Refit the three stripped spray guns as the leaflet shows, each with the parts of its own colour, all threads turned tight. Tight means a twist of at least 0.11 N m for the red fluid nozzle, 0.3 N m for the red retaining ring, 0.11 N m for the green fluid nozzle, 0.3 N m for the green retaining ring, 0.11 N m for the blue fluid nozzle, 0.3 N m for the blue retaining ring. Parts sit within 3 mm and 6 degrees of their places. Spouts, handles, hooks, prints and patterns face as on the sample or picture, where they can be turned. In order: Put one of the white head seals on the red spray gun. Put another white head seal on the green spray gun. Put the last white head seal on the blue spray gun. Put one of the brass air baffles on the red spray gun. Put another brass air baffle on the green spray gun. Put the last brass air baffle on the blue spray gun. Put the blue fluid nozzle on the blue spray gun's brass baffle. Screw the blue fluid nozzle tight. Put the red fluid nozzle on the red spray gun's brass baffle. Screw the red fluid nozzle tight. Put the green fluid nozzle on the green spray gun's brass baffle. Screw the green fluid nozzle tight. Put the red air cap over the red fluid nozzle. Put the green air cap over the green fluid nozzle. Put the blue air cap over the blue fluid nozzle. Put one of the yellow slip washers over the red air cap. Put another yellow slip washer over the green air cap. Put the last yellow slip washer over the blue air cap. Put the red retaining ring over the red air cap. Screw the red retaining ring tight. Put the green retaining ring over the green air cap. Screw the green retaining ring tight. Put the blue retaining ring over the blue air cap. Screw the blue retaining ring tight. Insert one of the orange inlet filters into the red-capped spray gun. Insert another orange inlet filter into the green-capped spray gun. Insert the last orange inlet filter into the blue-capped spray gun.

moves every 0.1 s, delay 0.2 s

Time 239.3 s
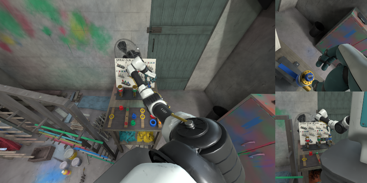C546 R527629407500600500598500519029t515524624i524569625m506569625r490540566l478539560e522602327 E460545

hold
R501498498
hold
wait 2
B500499501
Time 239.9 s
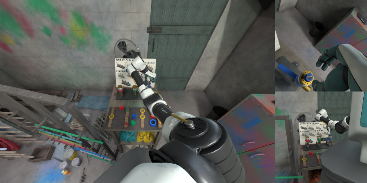C546 R527629407500600500598500519029t515524624i524569625m506569625r490540566l478539560e522602327 E460545

B500493507
R500498499 B500483518
B499472529
B499467534
B499470531
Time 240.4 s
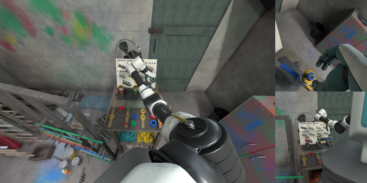C546 R528629408501600500598499519029t515524624i524569625m506569625r490540566l478539560e524601330 E460545

B500479521
hold
hold
hold
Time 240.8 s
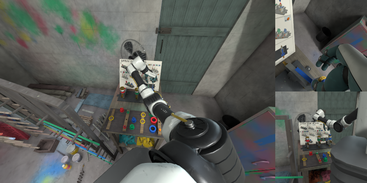C546 R526630407500600499598500519029t515524624i524569625m506569625r490540566l478539560e519602325 E460545

hold
hold
hold
hold
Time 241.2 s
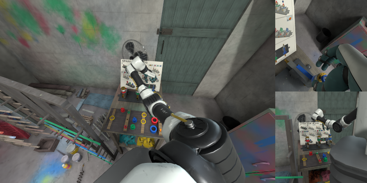C546 R527629407501600500598499519029t515524624i524569625m506569625r490540566l478539560e523602328 E460545

hold
hold
hold
hold
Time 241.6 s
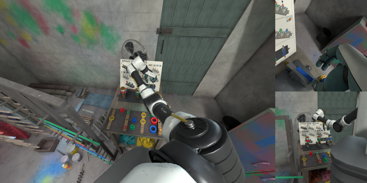C546 R527629407500600500598500519029t515524624i524569625m506569625r490540566l478539560e522602326 E460545

hold
hold
hold
hold
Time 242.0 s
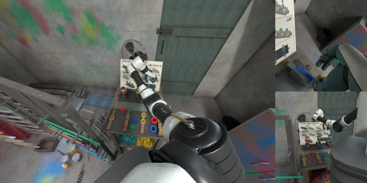C546 R527629407500600500598500519029t515524624i524569625m506569625r490540566l478539560e522602327 E460545

hold
R499496498500494500500
R499495497500487500500t500504500i499499500m500498500l500500499
R495496492500479500500t500503500i499498500l501500500
